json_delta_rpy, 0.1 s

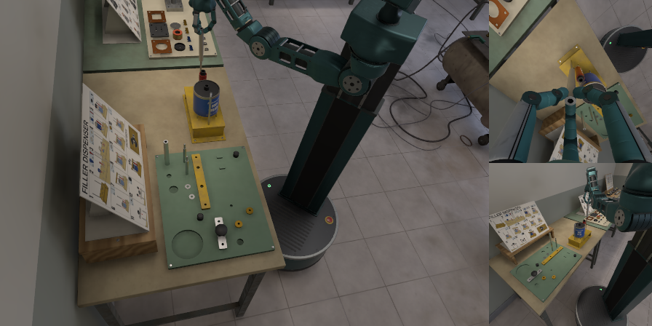R 36 -628 1133, 1 0 -100, 42 91 1, 11, tips 0 -13 151, 12 7 151, -13 7 151. Base. Camera 1084 73 1974, -56 -22 -80, -51 85 13

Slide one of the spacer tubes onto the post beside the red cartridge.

{"arm": {"position": {"x": 0.2, "y": 0.7, "z": -1.3}, "grip": 0.08}}
